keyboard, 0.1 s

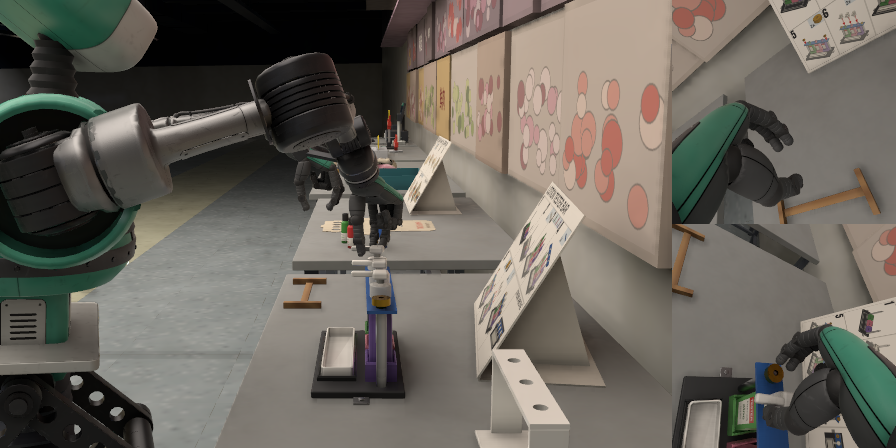R 56 265 1287, 0 100 -1, 50 0 87, 49, tips 14 14 124, 24 78 125, 7 78 125, -10 40 66, -21 39 59. L -41 232 1560, 0 100 0, -100 0 -10, 34, tips 15 -22 124, 23 -71 125, 6 -71 125, -10 -41 66, -22 -40 59. Base. Camera 1297, 0 17 98, 100 1 0

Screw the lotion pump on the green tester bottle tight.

R> d7 w9 q2 x1
